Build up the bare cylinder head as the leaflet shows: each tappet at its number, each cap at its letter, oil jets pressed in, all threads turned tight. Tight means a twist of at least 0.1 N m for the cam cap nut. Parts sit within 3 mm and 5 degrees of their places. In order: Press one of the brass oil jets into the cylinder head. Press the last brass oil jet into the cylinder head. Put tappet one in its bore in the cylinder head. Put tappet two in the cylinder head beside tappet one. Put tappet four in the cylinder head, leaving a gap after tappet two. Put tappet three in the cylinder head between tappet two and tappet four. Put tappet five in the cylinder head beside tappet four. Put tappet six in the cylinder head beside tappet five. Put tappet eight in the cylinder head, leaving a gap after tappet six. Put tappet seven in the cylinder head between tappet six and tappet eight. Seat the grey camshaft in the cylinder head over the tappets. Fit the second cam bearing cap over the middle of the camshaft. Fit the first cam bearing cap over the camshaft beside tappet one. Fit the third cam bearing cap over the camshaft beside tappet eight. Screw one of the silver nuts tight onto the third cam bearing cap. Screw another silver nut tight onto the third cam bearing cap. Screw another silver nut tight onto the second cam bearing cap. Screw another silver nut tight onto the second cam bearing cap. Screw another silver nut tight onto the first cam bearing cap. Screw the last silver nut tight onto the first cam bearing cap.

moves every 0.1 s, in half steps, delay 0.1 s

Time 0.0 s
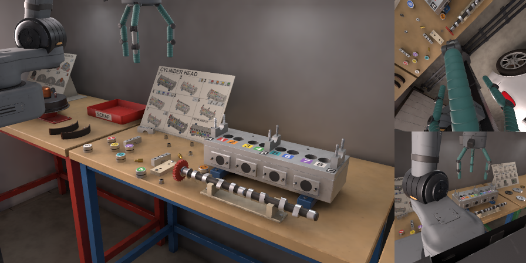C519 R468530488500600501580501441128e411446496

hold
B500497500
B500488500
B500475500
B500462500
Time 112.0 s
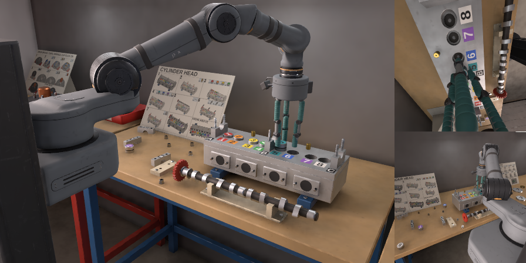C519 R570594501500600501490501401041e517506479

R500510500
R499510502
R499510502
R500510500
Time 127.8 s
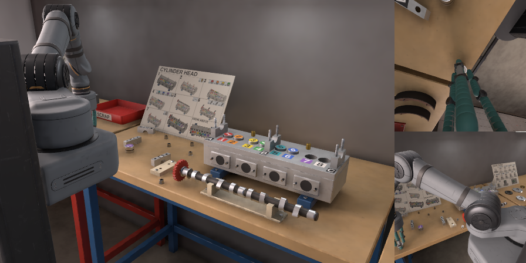C519 R396621564499600500553500415033e403507522

R573460473
R599458464
R610462457
R611464456
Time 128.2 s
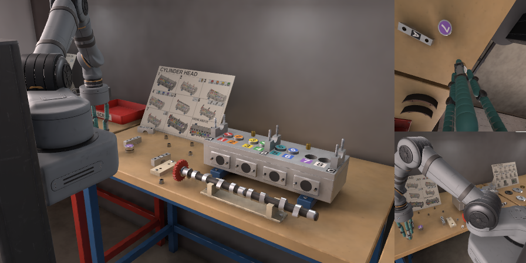C519 R413613558499600501553502415033e411496518

R613464457
R613464457498500499500e565464464
R614464456
R613464454
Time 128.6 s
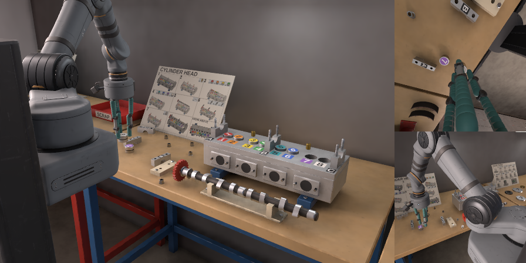C519 R437605549499600502553502415033e427487511

R613466457
R614466458498500499500
R614464456
R613464454
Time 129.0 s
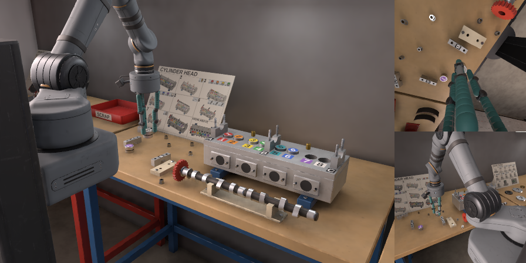C519 R462597540499600502553502415033e442481503

R613464457
R613464457
R613464457
R611466456
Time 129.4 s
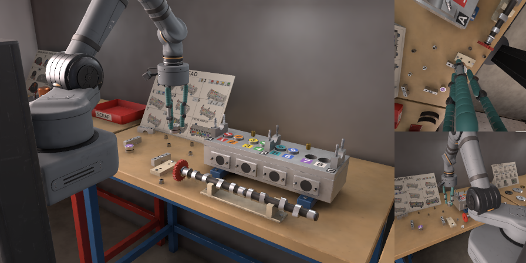C519 R486589530499600502553502415033e456477495

R614464456
R613464457
R613466457500500497500
R613466457
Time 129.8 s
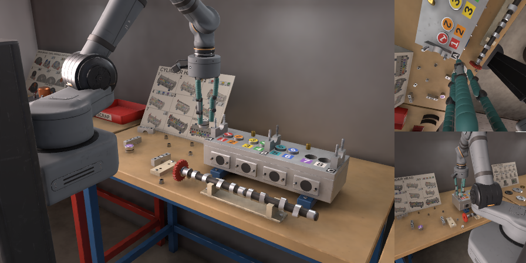C519 R511581521499600501553502415033e471477489

R613468457
R614470456
R614472456
R617474455
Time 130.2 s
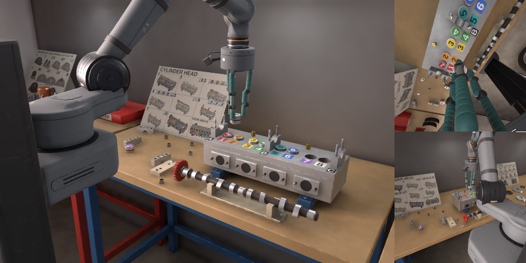C519 R536574512500600501553501415033e486480483

R616478457
R616486457
R613494457
R590500466501502498500
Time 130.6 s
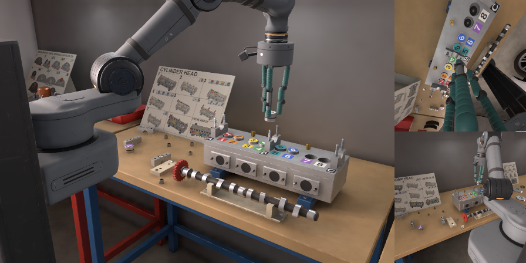C519 R561570502499600501553501415033e506488477

R565500476
R532500490
hold
R500498503
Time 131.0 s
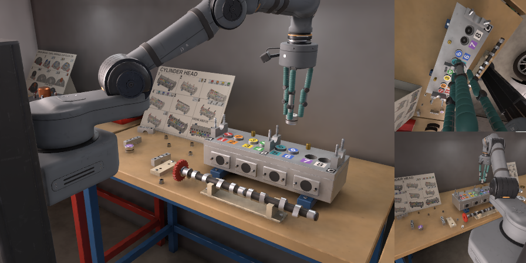C519 R573571498500600502553502415033e519498473

hold
hold
hold
hold
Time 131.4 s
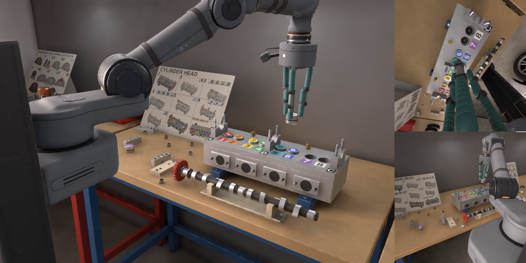C519 R573570498500600502553501415033e519498473

B500496500
B500484500
B501468500
B501455500
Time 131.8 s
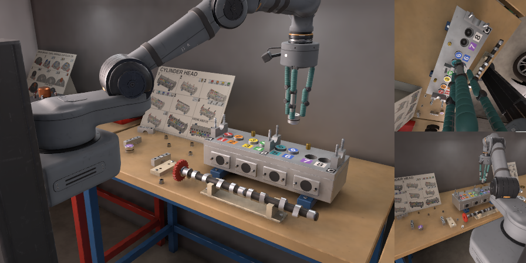C519 R575570497501600501553501415033e521498471

B499451499
B499455499
B501468500
B501485500
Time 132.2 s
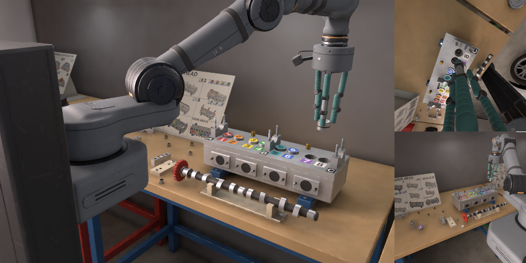C519 R593570483500600502552502415033e537498459

hold
hold
hold
hold
